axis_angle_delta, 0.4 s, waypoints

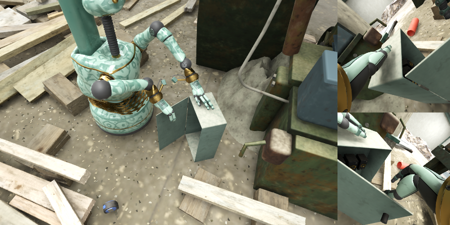R 406 -151 348, 18 10 -98, 84 -53 10, 16, tips 13 20 105, 13 59 105, 5 37 62. L 496 -8 343, 14 -8 -99, -86 49 -15, 26, tips 46 -87 62, 23 -121 80, 3 -131 82. Camera 618 -674 1131, -24 56 -80, 93 38 -1

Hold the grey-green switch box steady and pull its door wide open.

right position: -4.9 4.2 0.0; rotation: -0.30 0.40 0.86 15.3; gripper: 1.6; thumb: -0.1 -0.1 0.0; index: 0.0 0.0 0.0; middle: 0.0 0.0 -0.1
left position: -0.1 0.0 -0.3; rotation: 0.46 0.81 -0.35 0.9; gripper: 2.3; thumb: 0.1 0.0 0.0; index: 0.0 0.1 0.1; middle: 0.3 0.7 0.8
